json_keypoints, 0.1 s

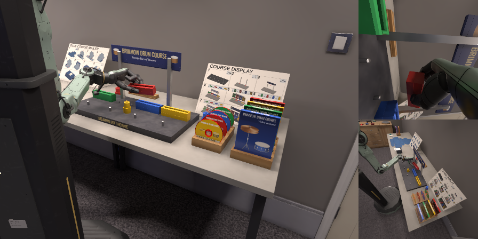R 543 -241 126, -10 -88 -46, 88 -30 38, 31, tips 19 30 149, 31 79 150, 8 82 150, -14 51 67. Base. Camera -652 -425 485, 91 -4 -41, -2 -100 4
{"arm": {"points": [555.6, -135.2, 181.0, 521.1, -233.6, 116.4, 565.8, -248.8, 135.8], "thumb": [19.3, 30.5, 148.6], "index": [31.0, 79.0, 149.6], "middle": [7.8, 82.4, 149.6], "ring": [-13.7, 51.2, 67.1]}, "base": [0.0, 0.0, 0.000]}

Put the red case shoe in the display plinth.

{"arm": {"points": [554.9, -87.7, 186.8, 518.4, -184.9, 123.9, 550.7, -197.6, 135.4], "thumb": [19.9, 50.6, 143.6], "index": [29.7, 68.8, 147.0], "middle": [7.3, 73.2, 146.8], "ring": [-13.7, 51.2, 67.0]}, "base": [-0.1, 0.0, 0.000]}
